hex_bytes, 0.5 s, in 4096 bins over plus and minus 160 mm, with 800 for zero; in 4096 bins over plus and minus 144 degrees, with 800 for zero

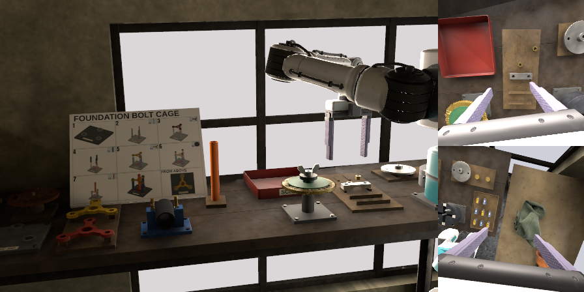R 997 148 1331, 0 100 0, 97 0 23, 128. L 378 338 1302, -1 100 -1, 97 1 24, 104. Base. Camera 471, -1 22 97, 100 3 0

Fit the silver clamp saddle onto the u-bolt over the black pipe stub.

8008008008008008000008689D9ACB7FE800869301800800800
